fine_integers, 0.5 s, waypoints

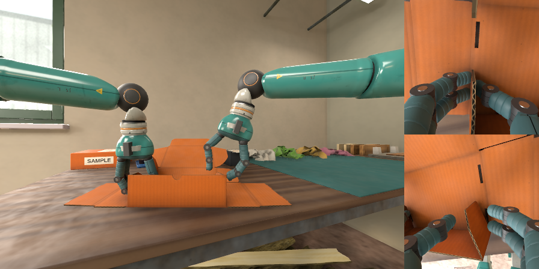R 541 -49 71, 5 34 -94, -13 -93 -34, 40, tips 0 -29 146, 12 28 147, -12 28 147. L 532 167 18, 10 -1 -100, 0 -100 1, 0, tips 0 8 143, 12 -6 145, -12 -6 144. Base. Head 0 0. Camera 181 0 163, 100 0 0, 0 -100 0
54127,-4903,7144,-27847,1980,-422,4036,0,-2926,14584,1151,2810,14653,-1152,2830,14678,53215,16714,1819,31268,-35,1537,0,0,804,14342,1152,-647,14500,-1151,-614,14413,0,0,0,17,-11

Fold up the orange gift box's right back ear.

60628,-7945,7667,-27369,963,-1961,4054,0,-2919,14588,1151,2774,14646,-1151,2917,14707,53093,16936,149,31335,-5,1318,0,0,-260,13913,1151,321,14147,-1151,185,14176,4,-5,4,19,-6
